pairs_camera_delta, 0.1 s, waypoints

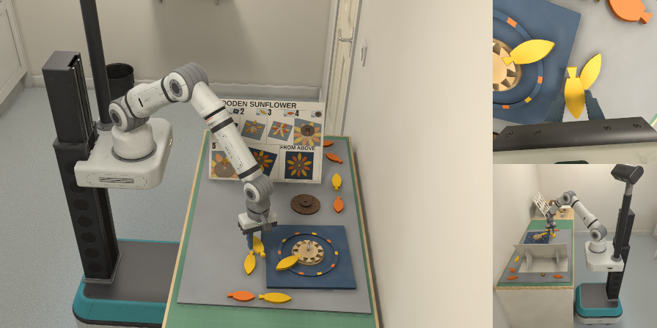R 33 248 1763, -2 80 60, -93 22 -31, 34. Base. Camera 1339, 1 -79 -61

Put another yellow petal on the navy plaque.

position x=+64 y=-18 z=+29 rotation rx=+0.2 ry=-16.5 rz=-13.0 grip=-8 | base forward=+0 left=+0 turn_left=+0.0
